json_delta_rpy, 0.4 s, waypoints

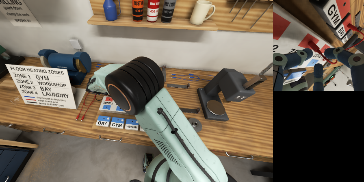R 368 292 112, 20 -70 -68, 19 -65 73, 25, tips 0 -20 146, 18 10 146, -18 10 146. Base. Camera 41 219 675, 57 7 -82, 13 -99 0

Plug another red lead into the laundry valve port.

{"arm": {"position": {"x": -3.6, "y": 33.8, "z": 43.7}, "rotation": {"roll": 1.3, "pitch": 0.6, "yaw": 3.4}, "index": {"index_x": -0.3, "index_y": -0.3, "index_z": -0.1}, "middle": {"middle_x": 0.3, "middle_y": -0.3, "middle_z": -0.1}}, "base": {"forward": 0.0, "left": 0.2, "turn_left": 0.0}}
